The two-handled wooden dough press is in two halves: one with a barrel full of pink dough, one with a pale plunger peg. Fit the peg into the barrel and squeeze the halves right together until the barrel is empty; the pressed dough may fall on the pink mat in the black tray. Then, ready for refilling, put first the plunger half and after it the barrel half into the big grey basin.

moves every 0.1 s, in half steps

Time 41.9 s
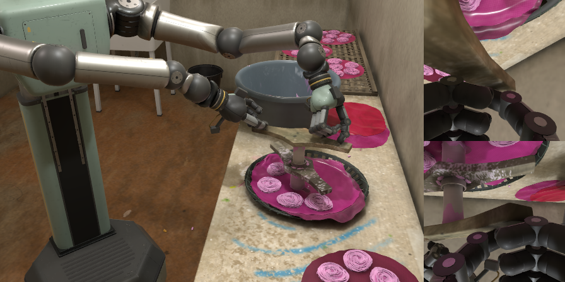C530 R534651539580557518478500598000t500503643i523511609m500512609r477511609e407591503 L583650514531578445590494543000t500496642i523489608m500489608r477489608e514613606

R494538500t500495503 L494554506
Rt500494504 L494558506t500506505
R496538501 L495556506t500510507
Rt500493505 L498554507t500511509
R498538501t500492505 L498554507t500513510
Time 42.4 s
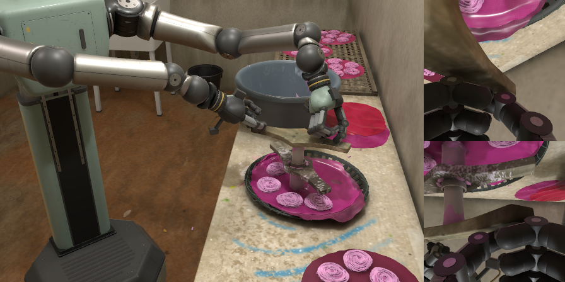C530 R533652539581556518479499598000t500504642i523511609m500512609r477511609e407592502 L583651515530578445590495543000t500490638i523489608m500489608r477489608e514613606

R498540501t500491506 L497554505t500514511
Rt500490506 L497554505t500518512
R496542501t500489507 L497556505t500520513
Rt500488507 L500558506t500522513
R498542501t500487507 L500558506t500524514
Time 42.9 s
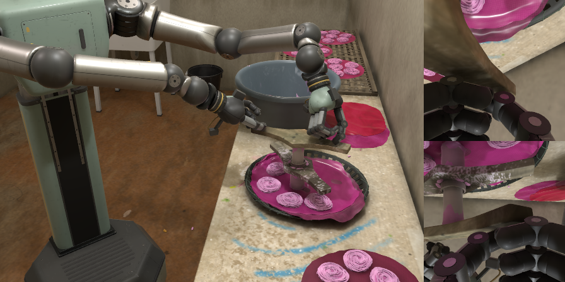C530 R533652539581556518479499598000t500503643i523511609m500512609r477511609e406592502 L583652515530578445590496543000t500489638i523489608m500489608r477489608e514614606

R498544501t500487507 L499560504t500525513
R498546501t500487507 L499560504t500526513
R498548501 L499560504
R498550501t500488506 L501562504t500526512
R498552499497500509500 Lt500526511
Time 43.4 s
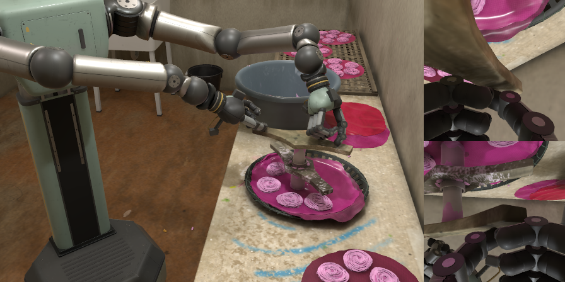C530 R533652539581555518479499598000t500500645i523511609m500512609r477511609e406593502 L582652515530578445590495543000t500496643i523489608m500489608r477489608e514614607

R498552499 L504562505t500527511
R499554498 L504562505
L505562503
R498554499t500491504 L507564502t500525509
R498554501 L507564502
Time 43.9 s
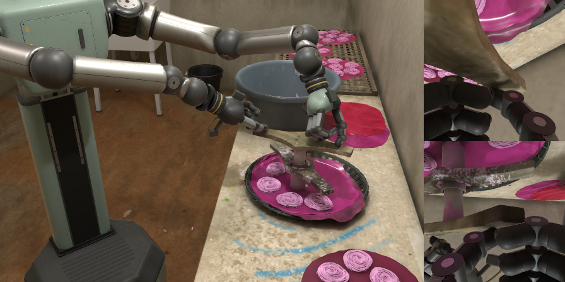C530 R533653539582555517479500598000t500498646i523511609m500512609r477511609e406593502 L582653515531578445590495543000t500499645i523489608m500489608r477489608e514615607

R500554500t500492504
R500554500 L507564504
R499554498t500493503
R499556498t500494503 L507562502t500523508
L507562502
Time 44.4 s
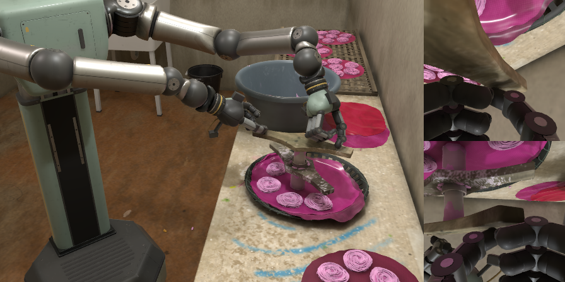C530 R533654539582555517479500598000t500498646i523511609m500512609r477511609e406594502 L581654515531578445590494543000t500501645i523489608m500489608r477489608e514616607

R498554501t500494503 L507562502t500522508
R498554501t500495503 L507562502t500521508
R498554501 L507562502
R500554500 L507562502t500520508
Rt500495504 L507562502
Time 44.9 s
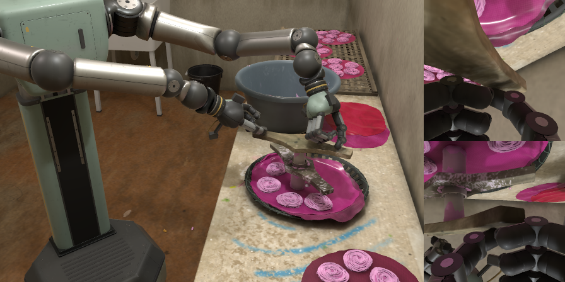C530 R533655539582555517479500598000t500499645i523511609m500512609r477511609e407595502 L582655515531578445590494543000t500500644i523489608m500489608r477489608e513616607

R498552501t500495504 L505562503
R498552501 Lt500520509
R498552501 L505560503t500520509
hold
hold
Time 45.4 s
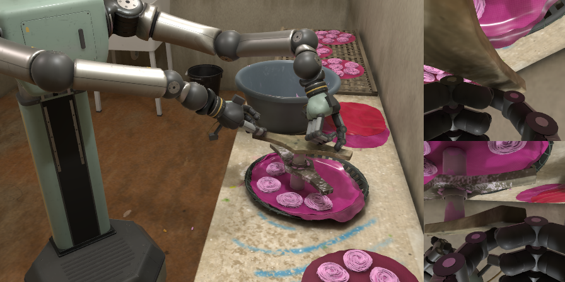C530 R533656539582555517479500598000t500500645i523511609m500512609r477511609e406595502 L582656515531578445590494543000t500500643i523489608m500489608r477489608e513616608

hold
R501548502t500494503 Lt500519509
Re506504513
hold
Rt500493503
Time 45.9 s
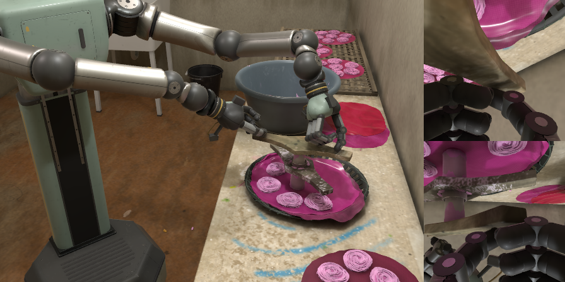C530 R533656539581555517479500598000t500501645i523511609m500512609r477511609e407594503 L582657515531578446590494543000t500499644i523489608m500489608r477489608e513616608

L505552503
Lt500519508
hold
hold
Lt500518508
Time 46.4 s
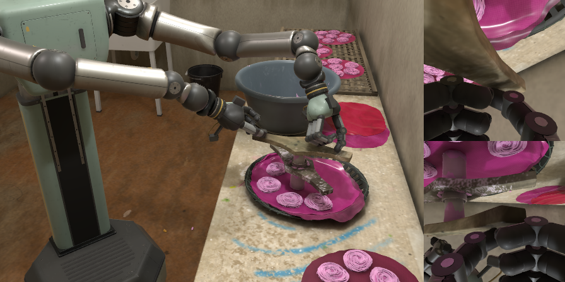C530 R533657539581556517479500598000t500500645i523511609m500512609r477511609e407595503 L582657515530578446590494543000t500499644i523489608m500489608r477489608e513616607

hold
R498542501 L503550503
R498544501 L503552503
R498544501
R498544501t500495504 L505552503
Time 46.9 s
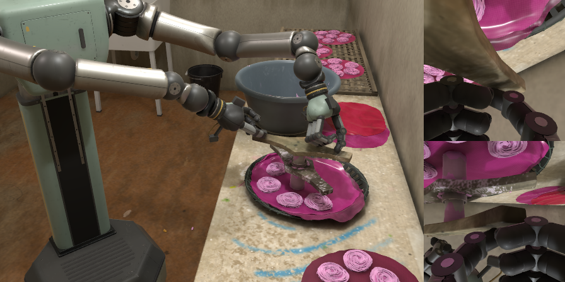C530 R533657539581556517479500598000t500500645i523511609m500512609r477511609e407595503 L582658515531578446590494543000t500500644i523489608m500489608r477489608e513616608

R498544501 L505554503
R499546502 L505554503
Rt500495503 L503554503t500518508
R499546502t500494503 L503556503
R498548501
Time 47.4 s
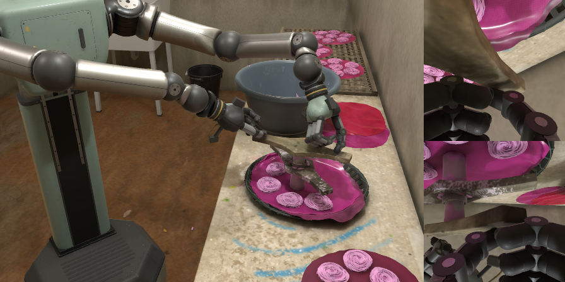C530 R533658539581555517479500598000t500501645i523511609m500512609r477511609e407595503 L582658515531578445590494543000t500499644i523489608m500489608r477489608e513617608

L503556503
R499548502 L505556503
R499548502 L505556503t500518508
R497548503 L503556503
R497548503 L503558503
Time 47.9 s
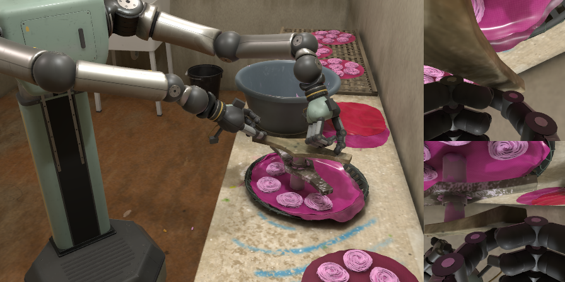C530 R533659539581555517479500598000t500500645i523511609m500512609r477511609e407596503 L582659515531578445590494543000t500499643i523489608m500489608r477489608e513617608

R499548502
R498550501 L503558503
L503558503
R498550501 L503558503
R499550502 L503558503t500518509
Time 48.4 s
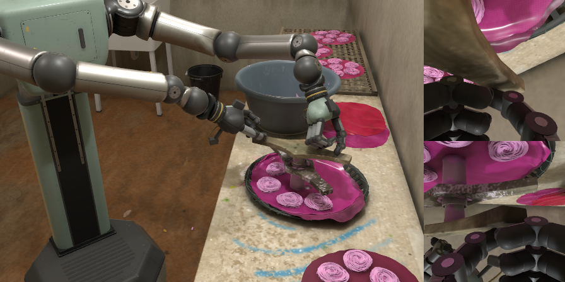C530 R533659539582555517479500598000t500501644i523511609m500512609r477511609e407597503 L582660515531578445590494543000t500499643i523489608m500489608r477489608e513617608

L503558503
R497550503 L503560503
R499550502 Lt500519509
R498550501 L503560503
R498550501
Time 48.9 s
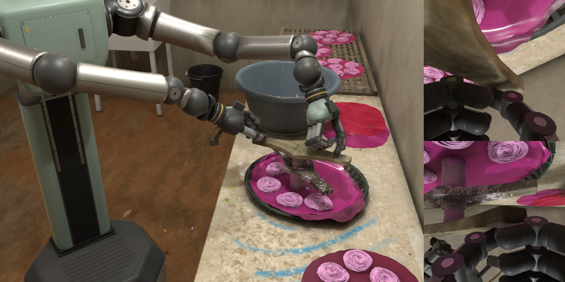C530 R533660539582555517479500598000t500500644i523511609m500512609r477511609e407597504 L582661515531578445590494543000t500498643i523489608m500489608r477489608e513618608

R496550501 L503560503t500520509
R496550501 L503560503
R499550502 L503560503
R499550502 L503560503
R496550501 L504560505
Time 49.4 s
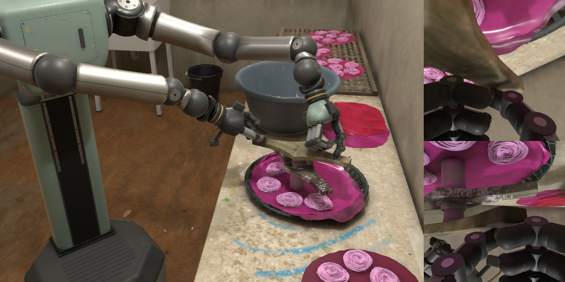C530 R533661539582555517479500598000t500500644i523511609m500512609r477511609e407598504 L582661515531578445590494543000t500498643i523489608m500489608r477489608e513618608

R496552501 L504560505t500521509
L503560503
R499550502 L503560503
L503560503
R496552501t500495504 L504560505t500521509
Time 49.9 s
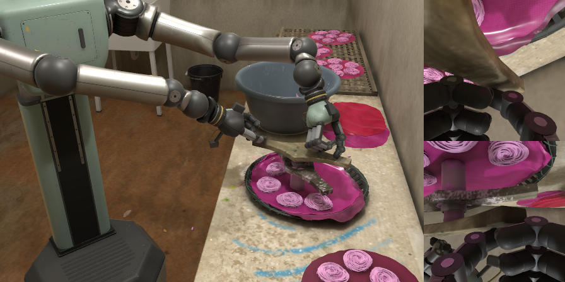C530 R533662539582555517479500598000t500500644i523511609m500512609r477511609e407598504 L582662515531578445590494543000t500498643i523489608m500489608r477489608e513618608

L503560503
R499552502 L503560503
R499552502 L504562505
Lt500522509
R497552503 L504560505
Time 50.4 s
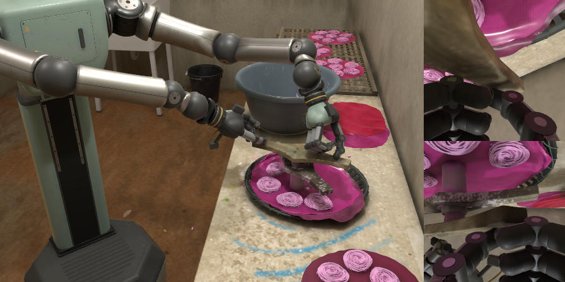C530 R533663539582555517479500598000t500501645i523511609m500512609r477511609e407599504 L582663515531578445590494543000t500499643i523489608m500489608r477489608e512619608

R499552502 L503562503
hold
R497552503 L504562505
hold
R497552503t500494503 L504560505t500521509
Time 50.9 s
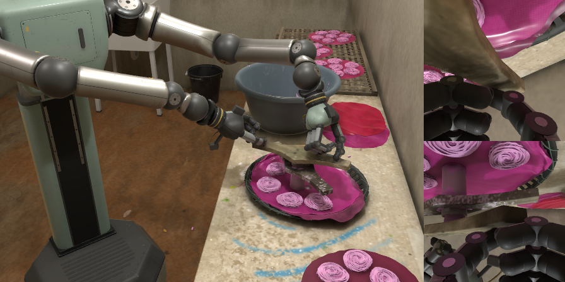C530 R533664539582555517479500598000t500501645i523511609m500512609r477511609e407600504 L582664515531578445590494543000t500499644i523489608m500489608r477489608e512619608

L504562505
R497552503t500493503
R499552502 L506560505
L505560503
R497552503 L503560503
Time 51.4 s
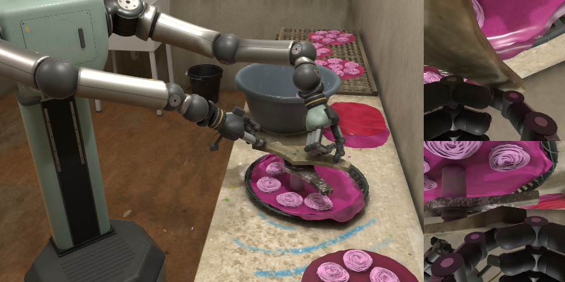C530 R533665539582555517479500598000t500500644i523511609m500512609r477511609e407600504 L582665515531578445590494543000t500499644i523489608m500489608r477489608e512620608

Rt500494504 L504560505
R497552503 L504560505
R498552501 L505560503t500520509
R499552502t500495504 L505560503
R499552502 L504560505
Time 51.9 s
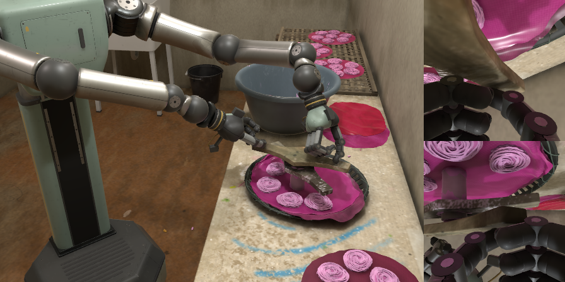C530 R533666539582555517479500598000t500500644i523511609m500512609r477511609e407601505 L582666515531578445590494543000t500499644i523489608m500489608r477489608e512620608

L504560505
R497552503t500494504 L504560505t500521509
R497552503 L503560503
R497552503 L503560503
R499552502t500493504 L504560505
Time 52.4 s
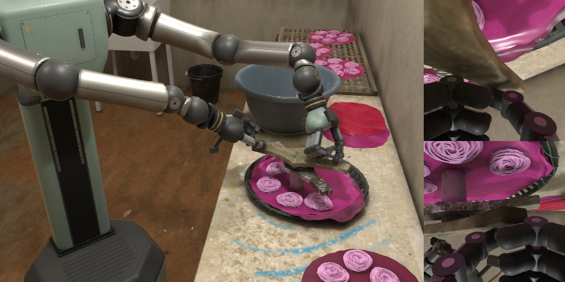C530 R533667539582555517479500598000t500501644i523511609m500512609r477511609e407601505 L582667515531578445590494543000t500499644i523489608m500489608r477489608e512620608

R499552502 L504560505
R499552502 L503562503
R497552503
R497552503 L504560505
R499552502 L504560505
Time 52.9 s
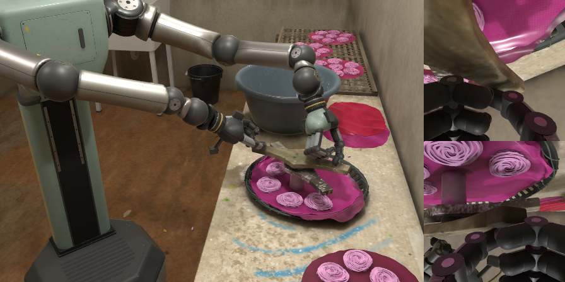C530 R533667539582555517479500598000t500501644i523511609m500512609r477511609e407602505 L582668515531578445590494543000t500499644i523489608m500489608r477489608e512621608

R499552502 L503560503
L503562503
R499554502 Lt500522509
R499556502 L504564505
L506566505
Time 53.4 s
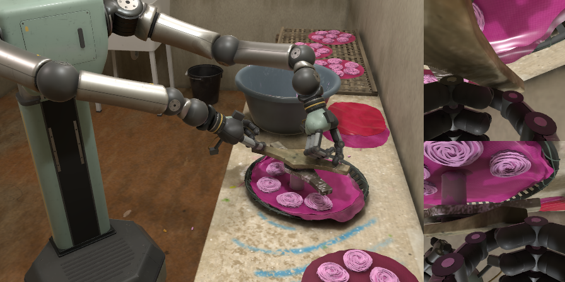C530 R533668539582555517479500598000t500501644i523511609m500512609r477511609e407603505 L582668515531578445590494543000t500499643i523489608m500489608r477489608e512621608

R499558504e499524511
Re501530510 L503568503
hold
Rt500492505
R499558502
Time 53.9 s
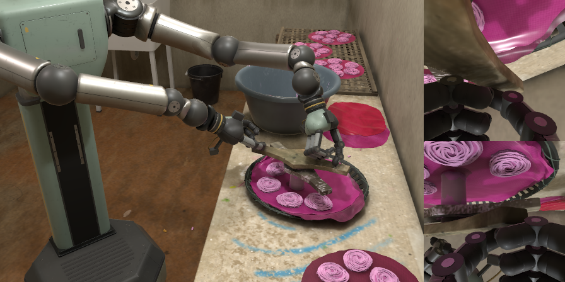C530 R533668539582554517479500598000t500501644i523511609m500512609r477511609e407605505 L582668515531577445590494543000t500498643i523489608m500489608r477489608e512621608

Lt500523510
hold
hold
R499552504e504510513 L506562505e493506490
R499540502e504498513 L504550505t500524510e493494492
R499524502t500492505e504484513 L504534505e494480494
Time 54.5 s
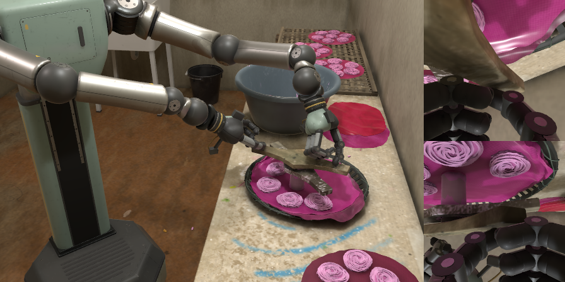C530 R533667539581556517479500598000t500500645i523511609m500512609r477511609e407603505 L582668515530578446590495542000t500499644i523489608m500489608r477489608e512620608

R501504504e506472513 L506512505e496468493
R499482504e505462509 L504488505e498460494
R497466505e504456505 L501468504t500519506e499456496
R495452504t500499500e503452503 L496450501t500504502e499454498
R490454503t500505497e501460504 L490450503t500486495e499458496
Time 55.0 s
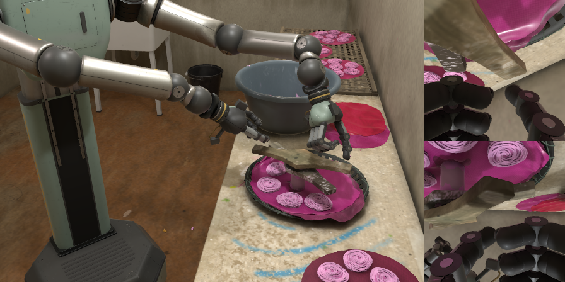C530 R534659539579559518479500598000t500494648i523511609m500512609r477511609e407592505 L583661516529580448590494542013t500520653i523489608m500489608r477489608e511609608

R492452500e502460506 L492450502t500481493e498456494
R496456499t500505497e504460507 L496456501t500483493e500456492
R498464499e504466507 L498464501e500460492
R498464501e502468508 L498464501t500495497e500460492
R498460501e502464508 L496460501e500460494
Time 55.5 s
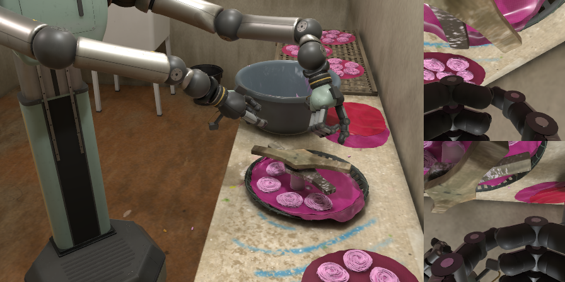C530 R533648539579559517479500598000t500499645i523511609m500512609r477511609e407581505 L583649515529580448590494542000t500501645i523489608m500489608r477489608e511598608

R496460501e504464507 L494458502t500498499e500460494
R494462502e502466508 L494460502e500462492
R496462501e502468508 L496462501e500460492
R498462499e502468508 L496464499e500460492
R496466501e503468510 L496466501e498462492
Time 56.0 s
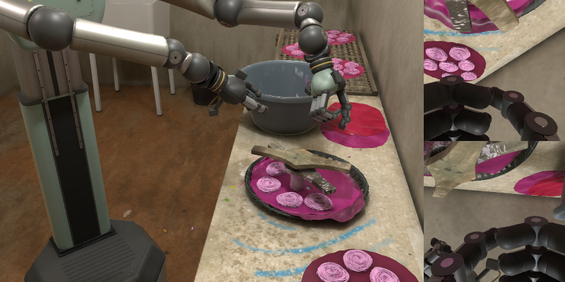C530 R533637539579559517479500598000t500499645i523511609m500512609r477511609e407570505 L583639515529580448590494542000t500500645i523489608m500489608r477489608e511587608

R496478501e503476511 L496476501e497470490
R496490501 Le498484492
hold
hold
hold
